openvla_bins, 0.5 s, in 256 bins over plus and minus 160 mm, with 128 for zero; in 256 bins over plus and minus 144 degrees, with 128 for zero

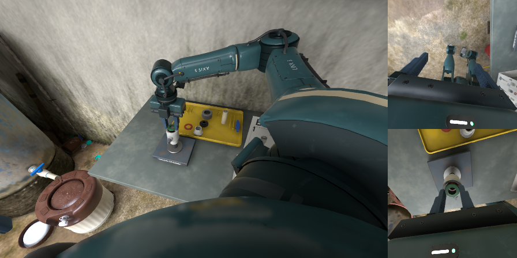R -86 -13 569, 1 69 72, 97 18 -18, 33. L -315 165 179, 0 69 72, 71 -51 49, 110. Base. Head -45 46. Camera 1340, 0 -69 -72

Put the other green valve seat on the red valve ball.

128 131 131 128 128 128 102 128 128 128 128 128 128 255 128 128 128 128 128
